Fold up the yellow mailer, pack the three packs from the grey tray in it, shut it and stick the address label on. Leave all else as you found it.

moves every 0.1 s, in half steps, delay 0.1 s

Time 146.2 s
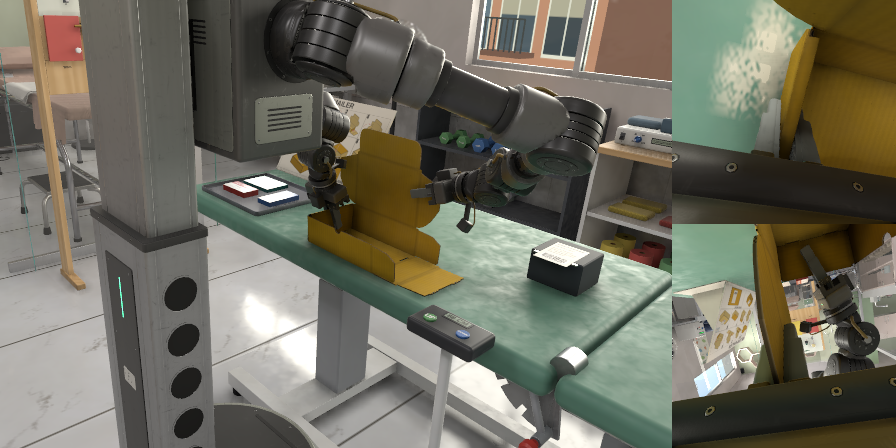C521 R549607567436534569427501432003e589549463 L505641594526593525568500427009e473539625

L506518505513496487500e500542484
L505514504512496489508e498540486
L503514503509496492500e501532486
L502516501507496495500
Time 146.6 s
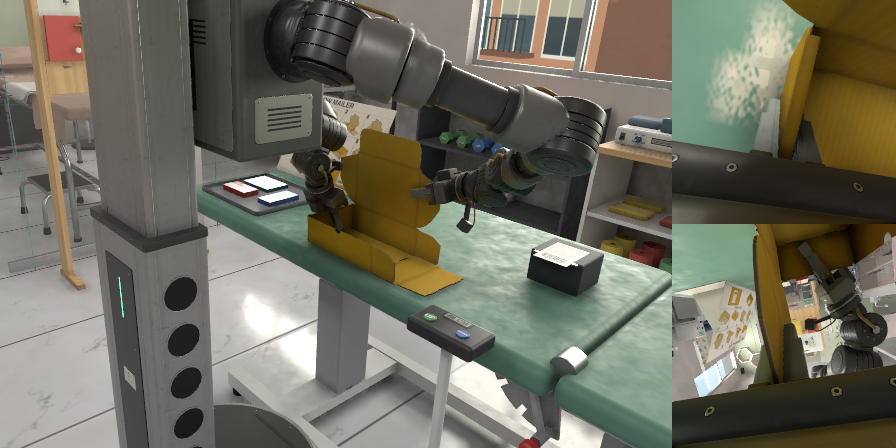C521 R549607567436534569427501432003e589549463 L506643595533589531569500427010e473544624

L502520501
L500522500
L500524500
L500526500
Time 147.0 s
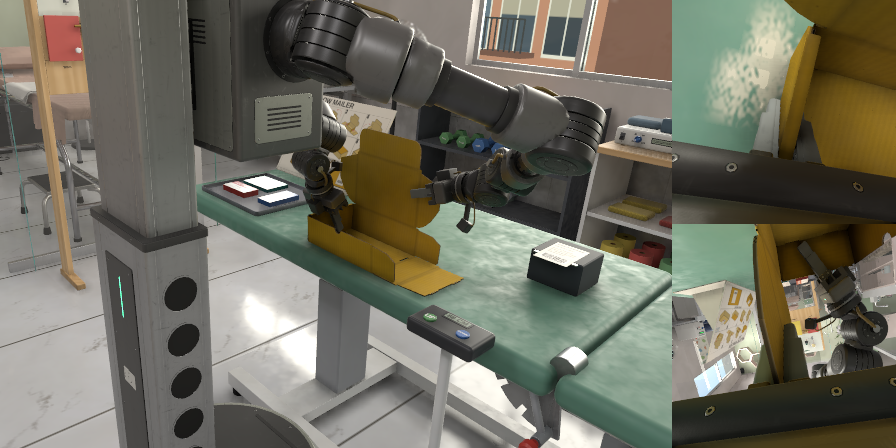C521 R549607567436534569427501432003e589548463 L506643595533589531569500428010e472545624

hold
L502524501
hold
L503522503
